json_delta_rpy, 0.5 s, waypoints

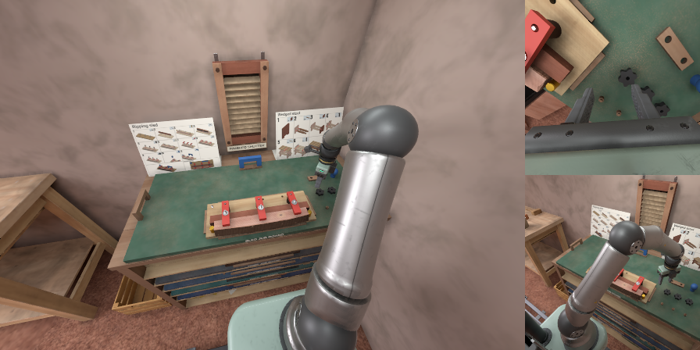R 520 -231 142, 0 0 -100, 76 -65 0, 55. Base. Camera 14 134 718, 71 -14 -69, -19 -98 0

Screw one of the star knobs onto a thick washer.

{"arm": {"position": {"x": 14.6, "y": -30.1, "z": -44.7}, "rotation": {"roll": 0.0, "pitch": -0.3, "yaw": 10.6}}, "base": {"forward": 0.0, "left": 0.6, "turn_left": 0.0}}
